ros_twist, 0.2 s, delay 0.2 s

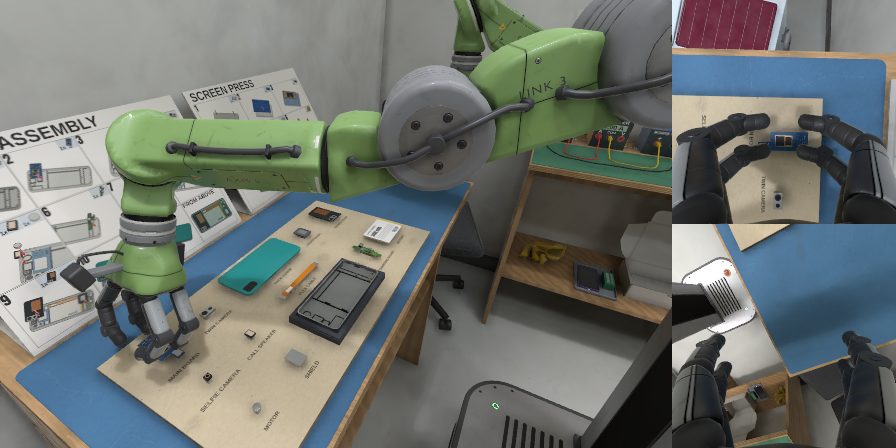R 418 -199 982, 0 2 -100, 93 -37 0, 126, tips 18 -74 147, 18 74 147, -18 74 147, -18 -74 147. L 631 474 863, -1 34 -94, 100 0 -1, 27, tips 18 21 131, 18 -22 131, -18 -22 131, -18 22 131. Base. Camera 265 616 1239, 42 -74 -53, -87 -49 0

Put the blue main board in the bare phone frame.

right_twist: {linear: {x: 0.000, y: 0.000, z: 0.000}, angular: {x: 0.00, y: 0.00, z: 0.00}}
right_gripper: {position: 0.126}
right_thumb: {thumb_x: 0.000, thumb_y: 0.000, thumb_z: 0.000}
right_index: {index_x: 0.000, index_y: 0.000, index_z: 0.000}
right_middle: {middle_x: 0.000, middle_y: 0.000, middle_z: 0.000}
right_ring: {ring_x: 0.000, ring_y: 0.000, ring_z: 0.000}
left_twist: {linear: {x: 0.000, y: 0.000, z: 0.000}, angular: {x: 0.00, y: 0.00, z: 0.00}}
left_gripper: {position: 0.027}
left_thumb: {thumb_x: 0.000, thumb_y: 0.000, thumb_z: 0.000}
left_index: {index_x: 0.000, index_y: 0.000, index_z: 0.000}
left_middle: {middle_x: 0.000, middle_y: 0.000, middle_z: 0.000}
left_ring: {ring_x: 0.000, ring_y: 0.000, ring_z: 0.000}
cmd_vel: {linear: {x: 0.000, y: 0.000}, angular: {z: 0.00}}
